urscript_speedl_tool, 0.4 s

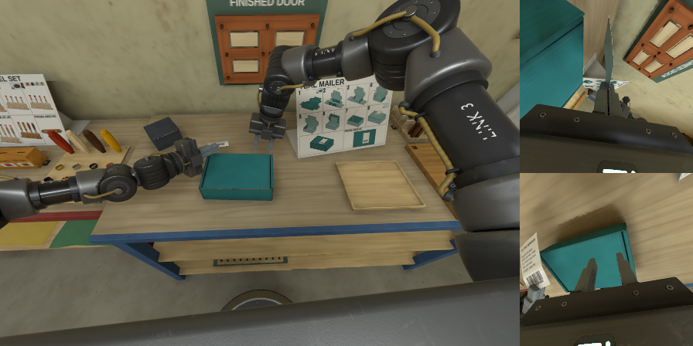R 8 477 492, -17 98 0, 98 17 -10, 36. L -154 458 473, 65 24 72, -7 -92 38, 0. Base. Camera 619, 0 78 62, 100 0 0

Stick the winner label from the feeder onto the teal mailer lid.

speedl(in_tool([0.000, 0.000, 0.000, 0.00, 0.00, 0.00]), a=5) # right
rq_move(173) # right
speedl(in_tool([-0.198, -0.075, 0.032, 0.13, -0.33, 0.05]), a=5) # left
rq_move(254) # left
set_base([0.000, 0.000, 0.000])
